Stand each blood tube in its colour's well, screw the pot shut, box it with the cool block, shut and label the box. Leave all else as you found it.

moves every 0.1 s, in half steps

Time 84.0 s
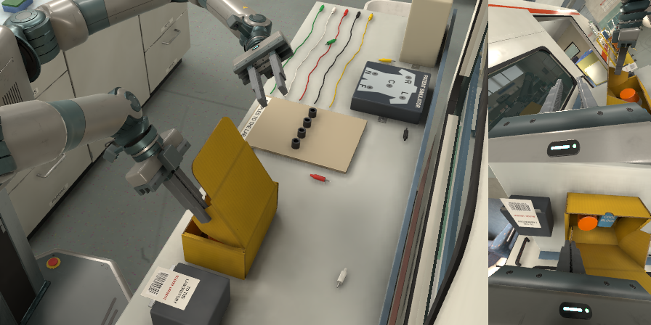C544 R483706424557579476544495590002e415613371 L513669471504496400417555495036e459669606

L390588512508588500500
L408564481506562501500
L430536450504536501500
L448516429
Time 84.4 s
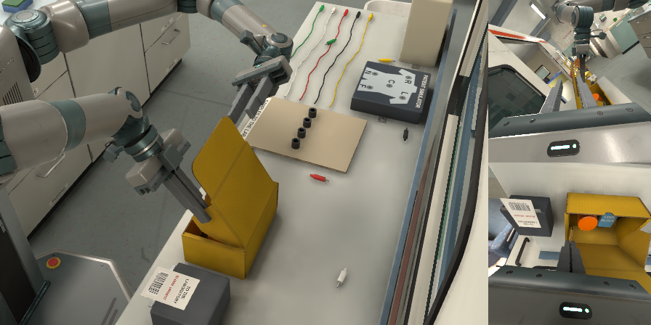C544 R484706424557579476544495590002e415613371 L498681470465499406421555529036e466672597

L462504432502506500497
L476500453500500500497
L488498475500500500496
hold
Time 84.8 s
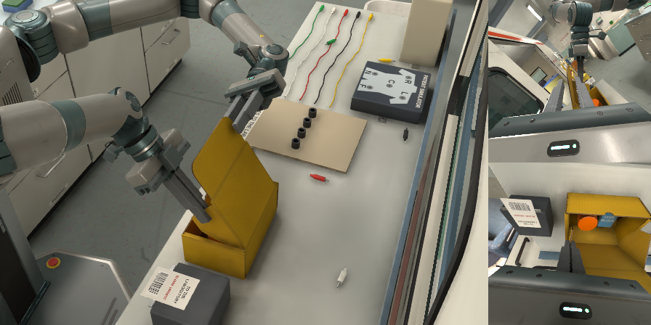C544 R484706424557579476544495590002e415613371 L494682461463500407422554531029e468673592

L496498497500500500496
hold
L496498499500500500496
hold
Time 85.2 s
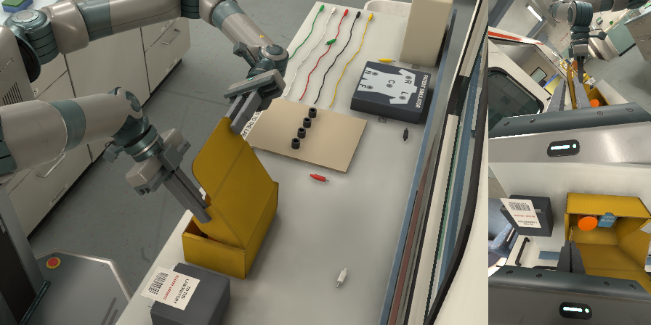C544 R484706424557579476544495590002e415613371 L493682461463500407422554531021e468673592

L498498498500500500496
hold
L498498500500500500496
hold
